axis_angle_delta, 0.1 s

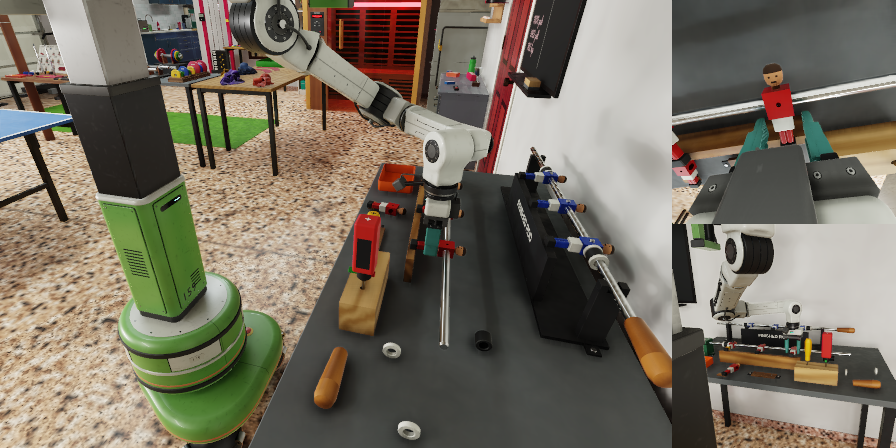R 720 -42 905, 0 0 -100, 0 -100 0, 50. Base. Camera 693 -782 1366, -23 83 -50, 96 26 0

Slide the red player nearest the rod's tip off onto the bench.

position: 0.0 0.0 -0.5; rotation: -0.26 -0.91 0.31 0.1
base: 0.0 0.0 0.0
